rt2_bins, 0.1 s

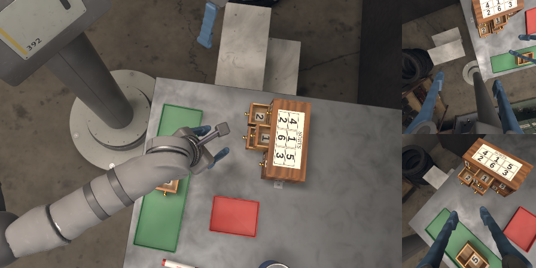R 511 105 960, 5 48 -88, 100 -9 1, 56. L 347 284 1139, 0 0 -100, 19 -98 0, 124. Camera 610 -40 1860, -15 15 -98, 69 72 0

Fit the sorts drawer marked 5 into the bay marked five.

0 128 112 126 128 128 142 100 128 128 128 128 128 128 0
